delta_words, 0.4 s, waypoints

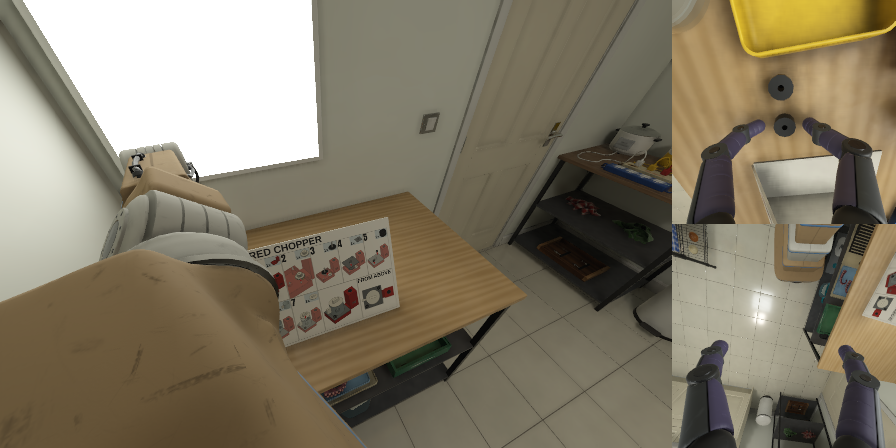R 410 165 10, 0 100 0, -54 0 84, 126, tips 0 -74 146, 0 74 147. L -270 704 321, 0 100 0, -25 0 97, 43, tips 0 30 146, 0 -30 147. Base. Head 57 40. Camera 724, 0 65 76, 100 0 0

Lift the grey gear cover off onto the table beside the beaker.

R right 0 L left 22 up 38 away 17 ccw 1 open 1t500500500i500499500 B500500500
